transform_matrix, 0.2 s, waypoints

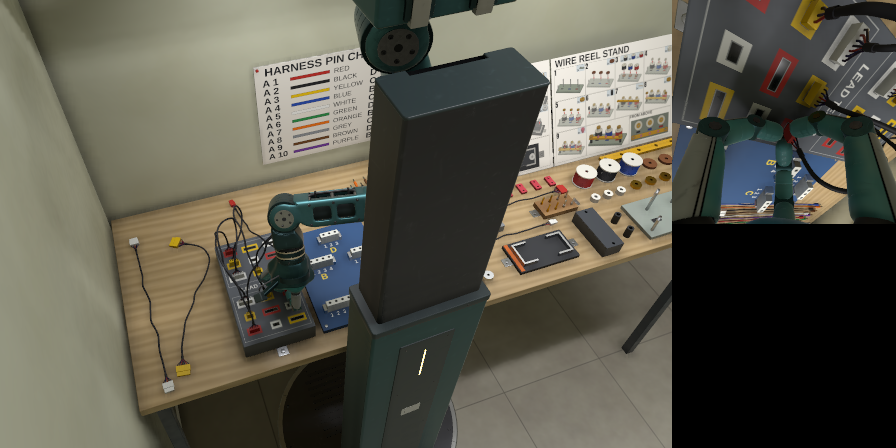R 116 181 833, 23 3 -97, 97 -5 23, 12, tips 0 -10 136, 14 8 138, -14 8 138. Base. Camera -630 386 1924, 61 -26 -75, -38 -93 2
matrix: 0.041 0.972 0.231 0.116 0.998 -0.049 0.026 0.181 0.037 0.229 -0.973 0.833; gripper: 0.012; thumb: 0.000 -0.010 0.136; index: 0.014 0.008 0.138; middle: -0.014 0.008 0.138
base: 0.000 0.000 0.000

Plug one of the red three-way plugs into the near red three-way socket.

matrix: 0.042 0.977 0.209 0.115 0.999 -0.047 0.021 0.181 0.031 0.207 -0.978 0.826; gripper: 0.009; thumb: 0.000 -0.011 0.137; index: -0.012 -0.007 0.111; middle: 0.012 -0.007 0.113
